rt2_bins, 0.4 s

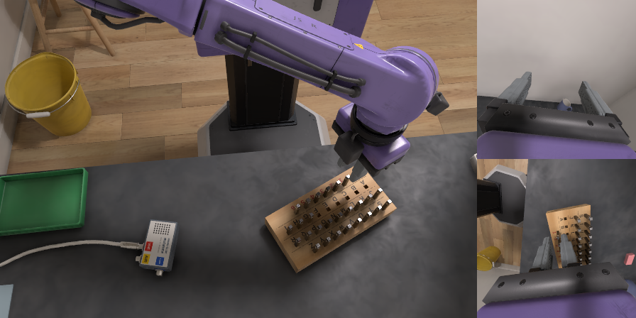R 422 77 98, 0 0 -100, 90 43 0, 20. L 561 274 416, 93 -37 -7, -33 -88 34, 94. Camera 672 -108 663, -45 1 -89, 8 100 -4

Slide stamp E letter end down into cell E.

0 131 128 119 128 128 128 201 128 128 128 128 128 128 0
